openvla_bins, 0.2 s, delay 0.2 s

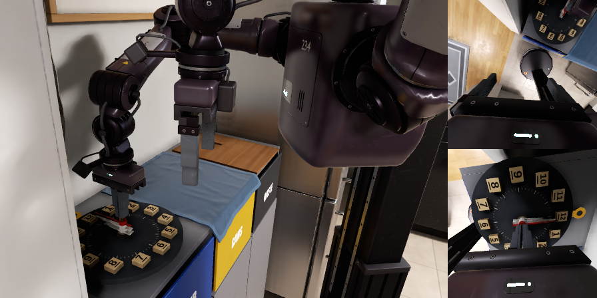R -234 143 769, -5 91 41, -89 -22 39, 2. L -35 12 492, -5 91 41, 15 -39 91, 110. Base. Camera 553, 5 -91 -40

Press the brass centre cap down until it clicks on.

128 130 130 128 128 128 14 128 128 128 128 128 128 255 128 128 128
